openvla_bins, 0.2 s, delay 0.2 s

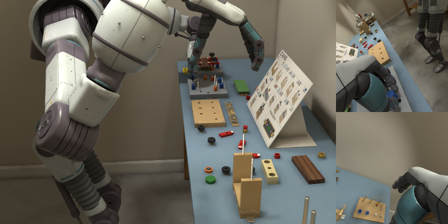R 131 -122 1063, 5 90 43, 97 6 -24, 119, tips 21 -14 152, 30 130 154, 6 130 155. L 125 -190 2342, 3 91 42, -2 -42 91, 11, tips 21 -42 153, 34 -73 154, 9 -74 154. Base. Camera 1696, -3 -91 -42

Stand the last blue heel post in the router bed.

128 128 128 128 128 128 255 128 128 128 128 128 128 128 128 128 128 131 130 128 128 128 0 128 128 128 128 128 128 128 128 128 128 128 128
